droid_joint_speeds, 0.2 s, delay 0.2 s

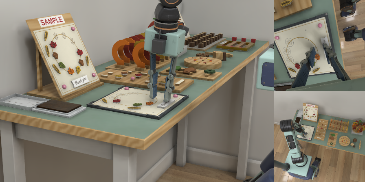R joints -24 27 -4 134 -18 17 -53, 376 93 39, 9 -9 -99, -100 -2 -9, 30. Torso joints 335. Base. Camera -104 1221 401, 42 -86 -28, -90 -45 2

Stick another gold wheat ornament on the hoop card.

[0.00, -0.01, 0.00, 0.01, 0.00, 0.00, 0.00, 0.78, 0.000, 0.000, 0.000, 0.00]
